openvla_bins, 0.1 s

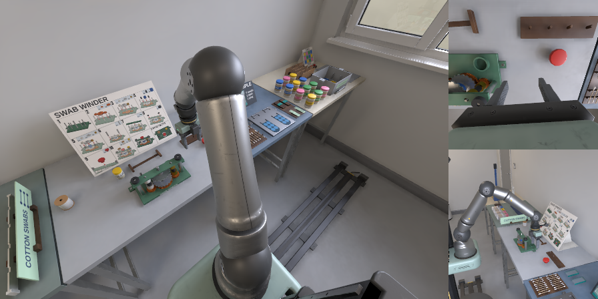R -143 -34 810, 0 68 73, 72 -51 48, 65. Base. Camera 675, 0 -68 -73

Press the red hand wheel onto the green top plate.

132 125 136 128 105 103 150 128 128 128
